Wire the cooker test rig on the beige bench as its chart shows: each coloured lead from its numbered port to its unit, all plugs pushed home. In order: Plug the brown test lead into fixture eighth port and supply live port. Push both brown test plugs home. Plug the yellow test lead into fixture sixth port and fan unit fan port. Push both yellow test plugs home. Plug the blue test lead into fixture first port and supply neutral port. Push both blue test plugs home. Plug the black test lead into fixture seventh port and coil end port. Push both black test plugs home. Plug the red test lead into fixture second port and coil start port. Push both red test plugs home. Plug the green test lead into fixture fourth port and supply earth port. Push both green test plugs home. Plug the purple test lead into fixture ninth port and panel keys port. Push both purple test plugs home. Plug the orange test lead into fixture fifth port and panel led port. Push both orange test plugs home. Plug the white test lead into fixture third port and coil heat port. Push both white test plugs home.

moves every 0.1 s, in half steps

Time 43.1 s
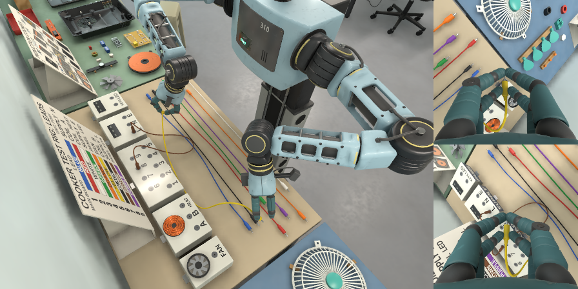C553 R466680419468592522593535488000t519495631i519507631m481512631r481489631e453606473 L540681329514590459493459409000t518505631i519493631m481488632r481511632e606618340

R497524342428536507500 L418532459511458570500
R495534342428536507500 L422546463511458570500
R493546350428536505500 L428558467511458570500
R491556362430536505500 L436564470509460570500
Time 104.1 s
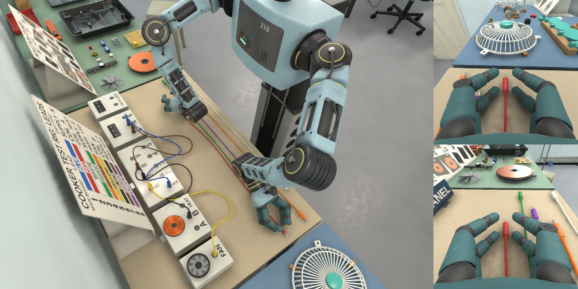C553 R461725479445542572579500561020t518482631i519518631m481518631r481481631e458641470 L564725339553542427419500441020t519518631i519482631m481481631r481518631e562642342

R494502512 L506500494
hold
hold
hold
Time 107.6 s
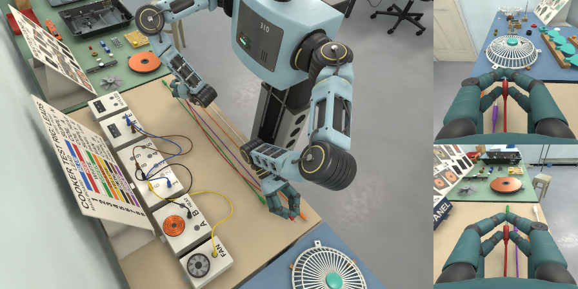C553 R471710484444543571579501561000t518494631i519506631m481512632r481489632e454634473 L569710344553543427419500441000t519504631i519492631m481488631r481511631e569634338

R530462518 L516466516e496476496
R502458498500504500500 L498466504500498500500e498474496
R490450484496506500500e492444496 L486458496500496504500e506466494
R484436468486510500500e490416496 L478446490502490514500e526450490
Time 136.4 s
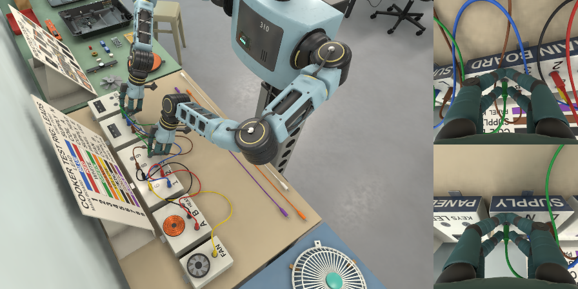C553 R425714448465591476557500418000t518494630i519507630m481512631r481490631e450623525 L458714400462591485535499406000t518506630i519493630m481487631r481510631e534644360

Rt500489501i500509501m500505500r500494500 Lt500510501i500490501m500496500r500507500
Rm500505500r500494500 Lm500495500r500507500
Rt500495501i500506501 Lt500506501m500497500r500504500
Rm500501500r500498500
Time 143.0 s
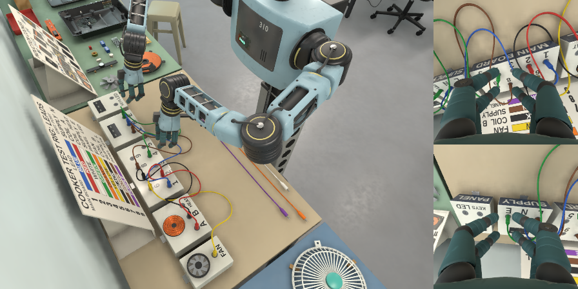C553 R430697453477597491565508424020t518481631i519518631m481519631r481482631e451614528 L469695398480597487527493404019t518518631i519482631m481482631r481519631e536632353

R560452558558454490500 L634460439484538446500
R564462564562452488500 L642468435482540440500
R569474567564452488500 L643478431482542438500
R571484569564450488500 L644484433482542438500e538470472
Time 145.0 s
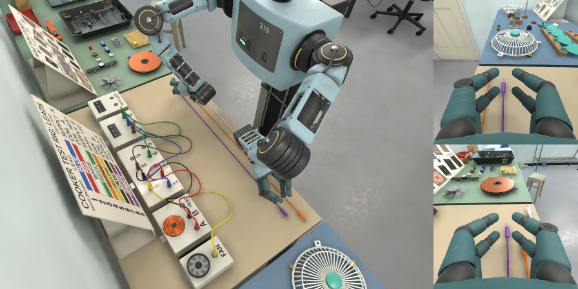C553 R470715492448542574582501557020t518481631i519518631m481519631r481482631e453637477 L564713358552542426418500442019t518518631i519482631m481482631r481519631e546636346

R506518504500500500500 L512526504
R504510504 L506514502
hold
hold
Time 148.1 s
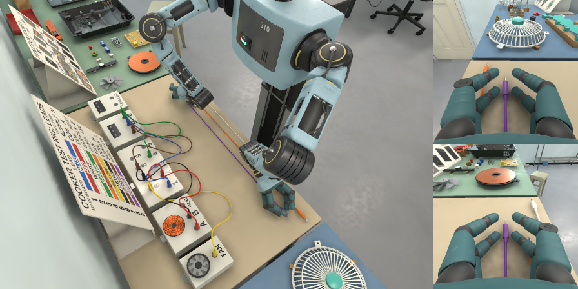C553 R468725497448542574582500558020t518482631i519518631m481517631r481482631e454644481 L568725353551542425418500443019t518518631i519482631m481482631r481518631e551644347

Lm500504500r500496500
Rt500504500m500496500r500504500 Lt500495500i500505500m500505500r500495500
Rt500504500i500495500m500495500r500505500 Lt500494500i500506500m500506500r500494500
Rt500504500i500495500m500495500r500505500 Lt500495500i500505500m500506500
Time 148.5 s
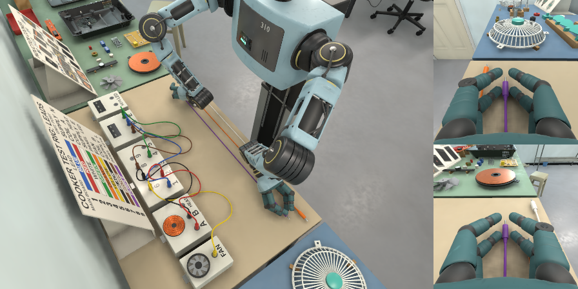C553 R468725497448542574582500558009t518487631i519512631m481515631r481486631e454644481 L568725353551542425418500443006t518511631i519488631m481486632r481514631e551644347

Rt500504500i500495500m500495500r500505500 Lt500494500i500506500m500506500r500494500
Rt500504500i500495500m500494499r500506499 Lt500494500i500506500m500507500r500494500
Rt500504500i500495500m500494499r500506499 Lt500499500i500502500m500504499r500497499
Rt500504500i500496500m500496499r500501499 Lt500497498i500505497m500508496r500492496
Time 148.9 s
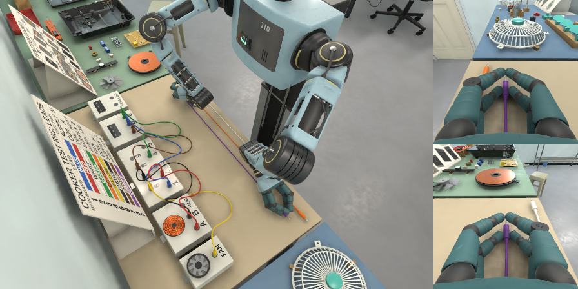C553 R468725497448542574582500558000t518492631i519507631m481514632r481489632e454644481 L568725353551542425418500443000t518507632i519492632m481488633r481512632e551644347

Rt500504500i500497500m500498499 Li500506497m500509496
Rt500501500i500498499m500496499r500504499 Li500505497m500509496
Rt501503498i500493497m500491497r500508497
hold
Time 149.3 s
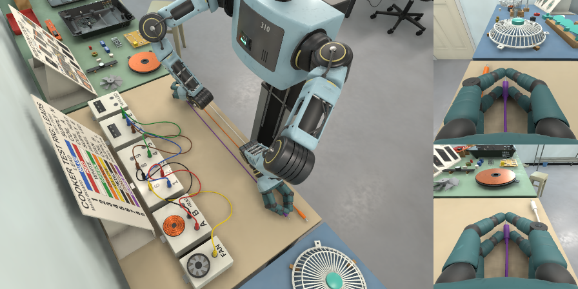C553 R468725497448542574582500558000t518493631i519506631m481514631r481489631e454644481 L569725353552542425418500443000t518506631i519493630m481488632r481511631e551644347

R498498502t500504498i500493497m500490497r500509497 L498496502
R498492500 L498488504
R500480500 L498478504
R502470498r500508497 L498468506
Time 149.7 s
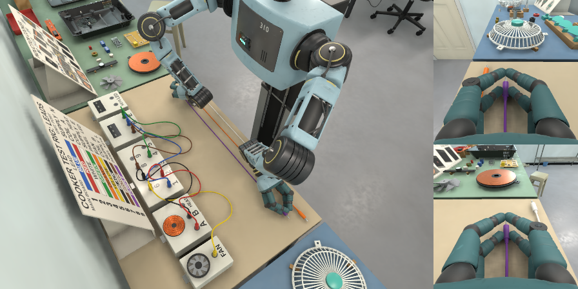C553 R467724497448542574582500558000t518493630i519505631m481513632r481489631e453643481 L568724353551542425418500443000t518506631i519493630m481488632r481512631e551643346

R506462498 L500462506
R506460498 L500460504
R504462500 L500464504
R502470500 L500468502
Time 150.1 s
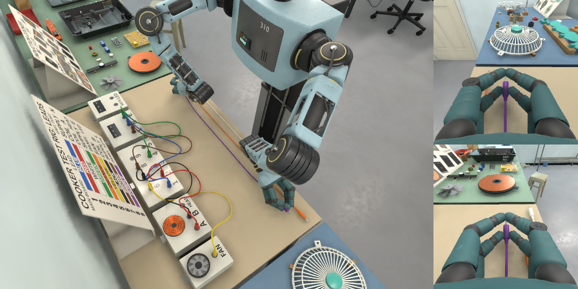C553 R468718497447542574582500558000t518493630i519505631m481513632r481489631e452639482 L568718354551543425418500443000t518506631i519493630m481488632r481512631e552639344

R500480500
hold
L502496502
hold
hold
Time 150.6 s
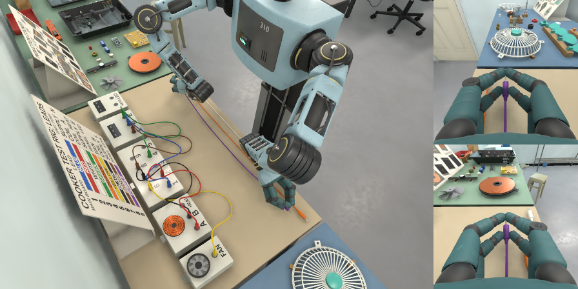C553 R468716496448542574582500558000t518493630i519505631m481513632r481489631e451638483 L568716354551542425418500443000t518506631i519493630m481488632r481512631e552637344

hold
R502500502
hold
R502500504
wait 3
R500496500 L498490500
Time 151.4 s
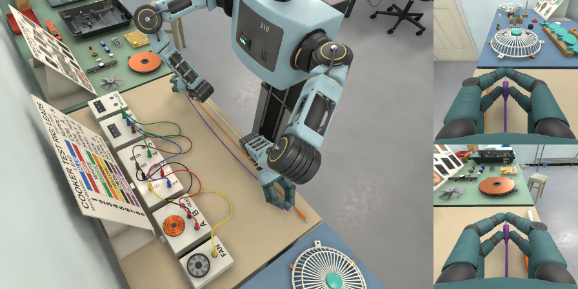C553 R468716497448542574582500558000t518493630i519505631m481513632r481489631e451638483 L568716354551542425418500443000t518506631i519493630m481488632r481512631e552637344

R498488498 L494480498
R494478496498502500500 L484462496500500502500
R490468494496504500500 L474448494500498504500
R484456492488508502500 L456430496504496510500
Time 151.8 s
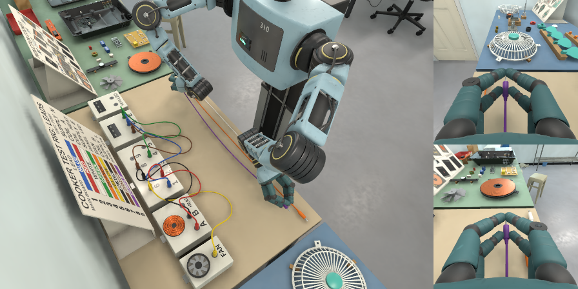C553 R467713496448543574582501557000t518493630i519505631m481513632r481489631e450635484 L565710353551543426418499443000t518506631i519493630m481488632r481512631e553634342

R478444492480514504500 L440418500508492518500
R470432490466522506500 L418410509514486528500
R464424486456528508500 L398408517518482538500
R458422484448534510500 L382412529522478546500
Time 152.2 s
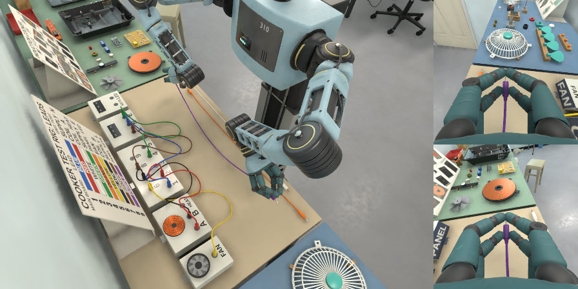C553 R462702494456555570588513545000t518493630i519505631m481513632r481489631e446623493 L551696354548557434423492436000t518506631i519493630m481488632r481511631e557622339

R452422482442538512500 L370420537526476550500
R446426480438542512500 L362432545528476554500
R442430476436542512500 L358444551528474556500
R438438472436542512500e541478646 L354456557528474556500e474472512
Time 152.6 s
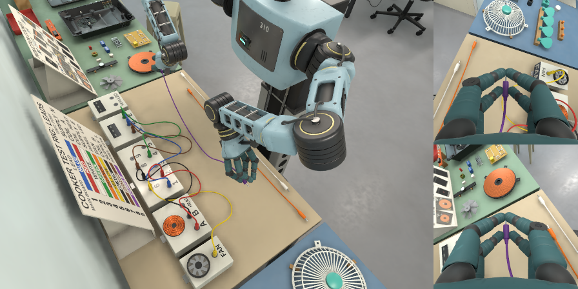C553 R453691490467575557594529517000t518493630i519505631m481513632r481489631e448610516 L529686362537578450437482425000t518506631i519493630m481488632r481511631e559614339

R436446468436542512500e547506634 L352466561530474556500
R430454469438542512500e549526618 L350474563530474558500
R424464467436542512500 L350482565530474558500
R420474467436542512500 L350490567530474558500
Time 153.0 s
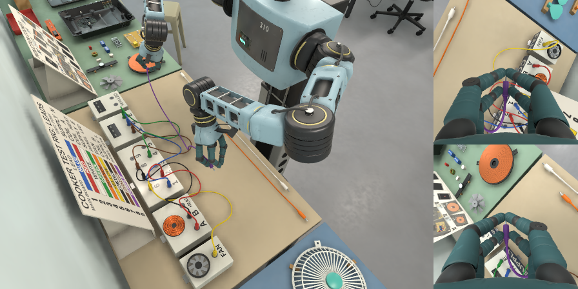C553 R442685484473590535592534483000t518493630i519505631m481513632r481489631e455612536 L505683372517593467455478414000t518506631i519493630m481488632r481511631e553611341

R420484463436540514500 L349498569530474558500
R418498461436542514500 L349508569530474558500
R420510457436542514500 L349514571532474560500
R420526457436542512500 L349524569532474560500e454536526
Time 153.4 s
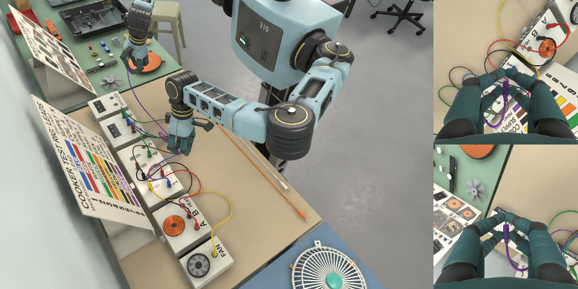C553 R429685477472595509582529451000t518493630i519505631m481513632r481489631e461615544 L480684383492598483474481405000t518506631i519493630m481488632r481511631e545615345

R426538457436540512500 L351532569532474560500
R434550460436540512500 L358540563530474558500
R444556462438538512500 L370546557528476558500
R458558468444534512500 L388552547526478552500
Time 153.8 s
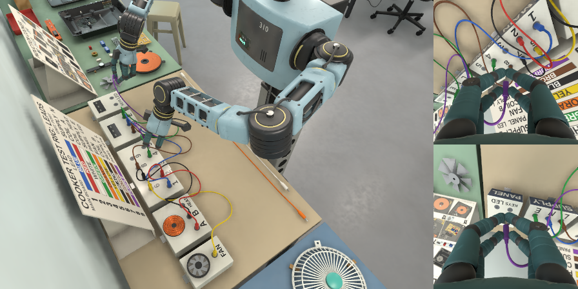C553 R417692470465592484567513427000t518493630i519505631m481512632r481489631e463618547 L457691392464593494492491401000t518506631i519493630m481488632r481511631e538622350

R470556474452528510500 L406556537522482544500
R480550480464520506500 L428556523516486532500
R488542484476514504500 L446552512512492522500
R494532488 L466544506508496514500
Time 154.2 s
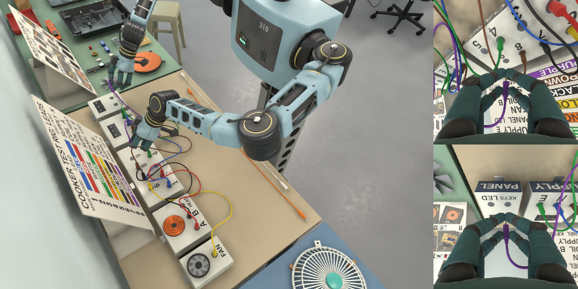C553 R413700466459586471558500418000t518493630i519505631m481512632r481489631e463620547 L445699396450587499500499400000t518506631i519493630m481488632r481511631e534631354

R498524492 L480534500
R500514496 L492522498t500497499i500505498
hold
hold
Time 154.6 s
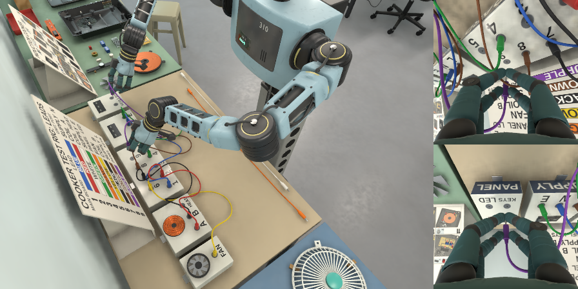C553 R413702466458586470557499418000t518493630i519505631m481512632r481489631e462621546 L443702396448585500501501400000t518506631i519493630m481488632r481511631e533634356

L502502500r500492498
hold
hold
Lm500509497r500492497
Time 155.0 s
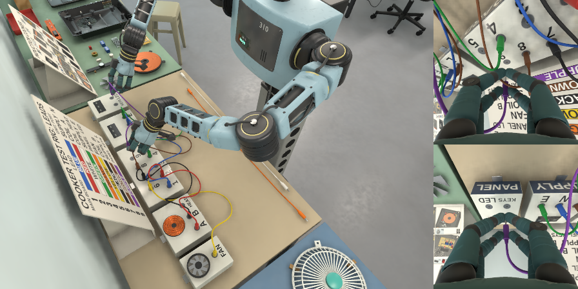C553 R413702466458586470557499418000t518493630i519505631m481512632r481489631e462621546 L442703396448585500501501400000t518506631i519493630m481488632r481511632e533634356

hold
R504498498 L504498498
R504496496
hold
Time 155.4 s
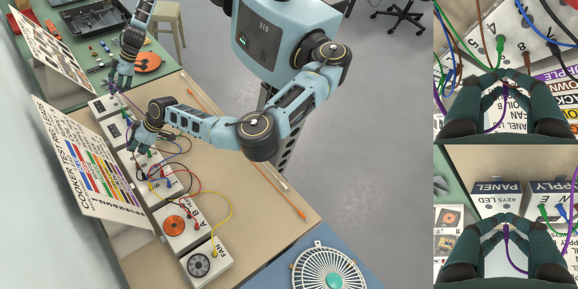C553 R413702465458586470557499418000t518493630i519505631m481512632r481489631e461621546 L442703396448585500501501400000t518506631i519493630m481489632r481511632e533634356

hold
hold
hold
hold
Rm500492497 L504500500
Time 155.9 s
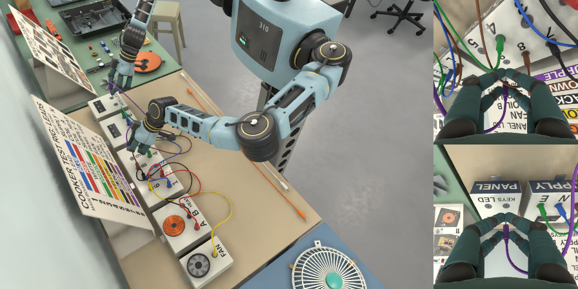C553 R413702465458586470557499418000t518493630i519505631m481512632r481489631e461621545 L443703396448585500501501400000t518506631i519493630m481489632r481511632e533634356

hold
hold
R504510500500500498500 L504510498e496498504
R504520500 L504520498
R504530498500500496500 L502530498
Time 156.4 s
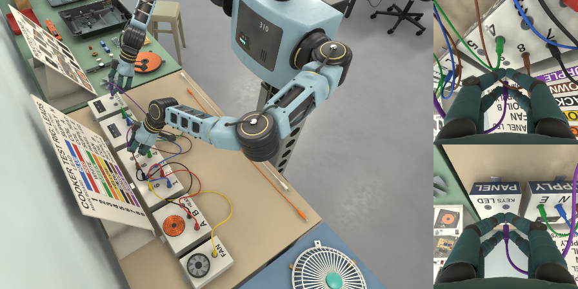C553 R413703465459586470557498418000t518493630i519505631m481512632r481489631e461621545 L443704396448585500501501400000t518506631i519493630m481489632r481511632e533634356

R502534498500500496500 L504536498500498498500
R502534498500500496500 L504538498
R504532500502500496500 L504534498
R504522498 L504526498
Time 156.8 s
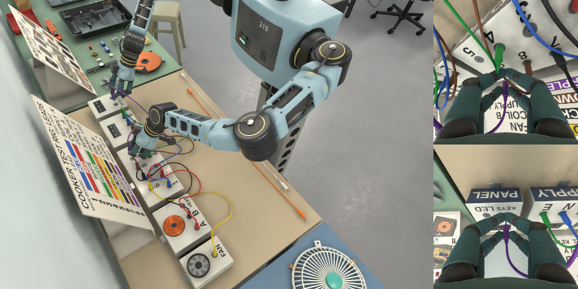C553 R413709465461587470557497418000t518493630i519505631m481512632r481489631e459622542 L442709396449586500502501400000t518506631i519493630m481489632r481511632e532637358

hold
hold
hold
R504498500
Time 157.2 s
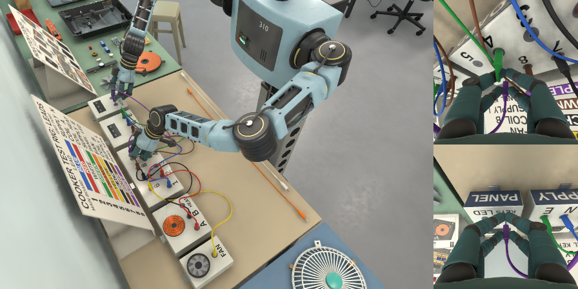C553 R413711465462588471557497418000t518493630i519505631m481512632r481489631e458622541 L442711396449586500502501400000t518506631i519493630m481489632r481511632e532638358

hold
hold
R504500498 L504502498
R504502498502500498500 L504504498502500498500
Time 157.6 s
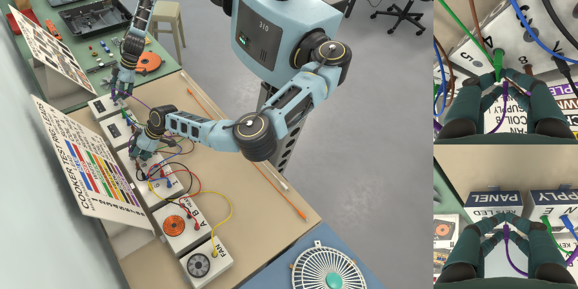C553 R413711465462588471557497418000t518493630i519505631m481512632r481489631e458622541 L443711396449586500502501400000t518506631i519493630m481489632r481511632e532638358

R504504498 L504508496
R502506498 L504510496
R502508500 L504512498
R502510500 L504512498
